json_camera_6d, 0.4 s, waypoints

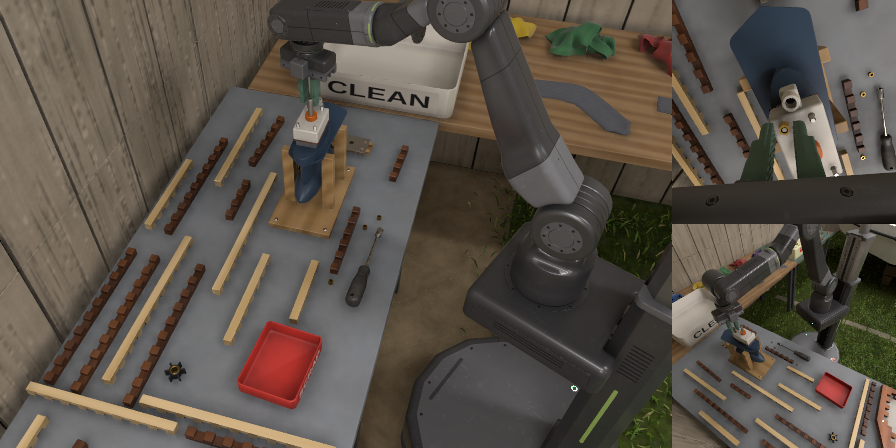R -58 -276 1382, 0 67 74, 86 38 -34, 16. Base. Camera 1115, 0 -67 -74
{"arm": {"position": [-0.058, -0.276, 1.382], "rotation": [0.509, -0.638, 0.578, 0.861, 0.378, -0.341], "gripper": 0.016}, "base": [0.000, 0.000, 0.000]}

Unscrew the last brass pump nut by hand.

{"arm": {"position": [-0.058, -0.273, 1.384], "rotation": [0.973, -0.169, 0.155, 0.229, 0.720, -0.655], "gripper": 0.016}, "base": [0.000, 0.000, 0.000]}
